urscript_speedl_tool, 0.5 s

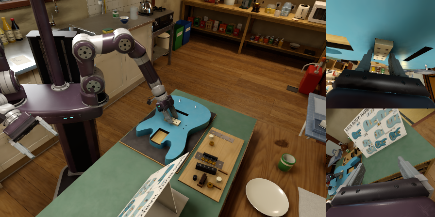R -392 594 521, 79 49 -37, -58 37 -73, 94. L 100 756 884, 49 82 -30, 52 0 85, 47. Base. Camera 1684, 4 61 79, 100 -6 0

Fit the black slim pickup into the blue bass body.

speedl(in_tool([0.000, 0.000, 0.000, 0.00, 0.00, 0.00]), a=5) # right
rq_move(0) # right
speedl(in_tool([-0.062, -0.001, -0.052, 0.00, 0.00, -0.01]), a=5) # left
rq_move(127) # left
set_base([0.000, 0.000, 0.000])
